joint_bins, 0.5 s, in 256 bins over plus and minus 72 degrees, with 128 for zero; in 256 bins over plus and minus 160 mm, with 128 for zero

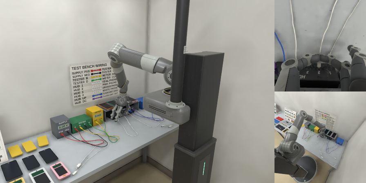R joints -24 72 -43 93 -97 -53 50, 623 -67 46, 0 2 -100, -2 100 2, 0, tips 0 -13 158, 30 96 176, 0 7 161, -30 95 176. Torso joints 877. Base. Camera -559 854 721, 71 -64 -30, -67 -74 1

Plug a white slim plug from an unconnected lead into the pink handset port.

127 124 126 133 126 127 127 0 128 132 126 128 129 127 128 123 125 128 128 128 128 128 128 128
